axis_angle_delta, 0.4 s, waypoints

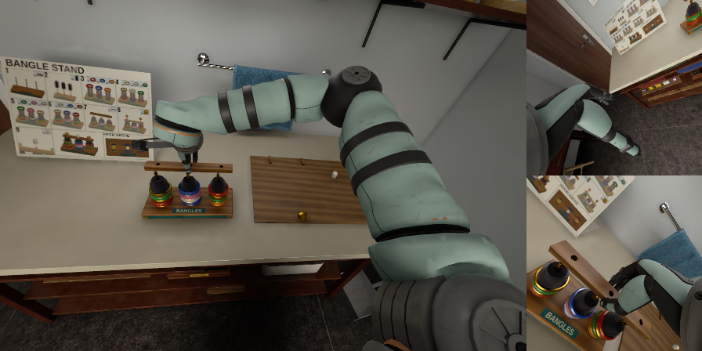R 613 -184 155, 0 0 -100, 87 -50 0, 20, tips 13 22 104, 18 55 105, 3 56 105. L 337 401 305, 0 0 -100, -100 0 0, 81, tips 13 10 103, 18 -89 104, 3 -90 105. Base. Head -37 31. Camera 189 -52 521, 55 -51 -66, -58 -80 14

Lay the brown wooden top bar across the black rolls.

right position: 0.0 1.1 -0.3; rotation: 0.57 -0.41 0.71 0.6; gripper: 0.6; thumb: 0.2 2.2 -0.8; index: -0.1 -1.3 -0.4; middle: 0.1 -0.7 -0.3
left position: 0.0 0.0 0.0
base: 0.0 0.0 0.0
head: 0.1 0.0
